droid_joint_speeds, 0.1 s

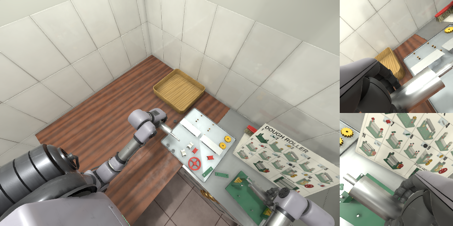R joints 13 14 91 12 -91 7, 470 -360 175, -40 5 -91, 90 -12 -41, 37, tips 16 22 124, 23 73 125, 5 73 126, -12 43 56, -28 40 51. L joints -14 6 125 3 -74 4, 389 289 217, 0 0 -100, -100 0 0, 37, tips 15 -16 124, 22 -68 126, 5 -68 126, -12 -43 55, -28 -40 51. Torso joints 746. Base. Head 43 63. Camera 206 43 939, 33 31 -89, 68 -73 0

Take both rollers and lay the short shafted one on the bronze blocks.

[-0.03, -0.05, -0.37, -0.02, 0.41, -0.11, 0.77, 0.000, 0.000, 0.000, 0.000, 0.000, 0.000, 0.000, 0.000, 0.000, 0.000, 0.000, 0.000, 0.000, 0.000, 0.000, 0.00, 0.00, 0.00, 0.00, 0.00, 0.00, 0.77, 0.000, 0.000, 0.000, 0.000, 0.000, 0.000, 0.000, 0.000, 0.000, 0.000, 0.000, 0.000, 0.000, 0.000, 0.000, 0.000, 0.000, 0.000, 0.00, 0.00, 0.00]
